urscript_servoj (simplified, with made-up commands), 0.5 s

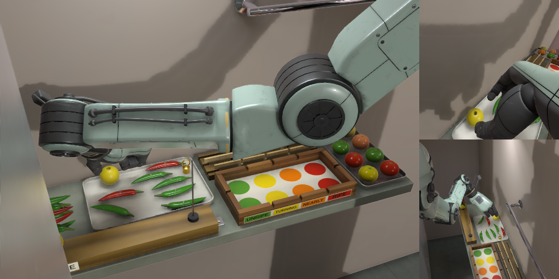R joints -30 35 52 -44 -99 143, 686 153 772, 45 -13 -89, -28 -96 0, 30, tips 20 22 148, 20 90 150, 8 52 90, -14 49 80. Torso joints 614. Camera 167 623 1296, 43 -70 -57, -85 -53 1
servoj([-0.5302, 0.6126, 0.9145, -0.7639, -1.7208, 2.5015])
rq_move(188)
set_thumb([0.020, 0.022, 0.148])
set_index([0.020, 0.090, 0.150])
set_middle([0.008, 0.052, 0.090])
set_ring([-0.014, 0.049, 0.080])
set_torso([0.614])

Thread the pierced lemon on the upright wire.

servoj([-0.5038, 0.7414, 0.5435, -0.7597, -1.5256, 2.6502])
rq_move(187)
set_ring([-0.013, 0.049, 0.080])
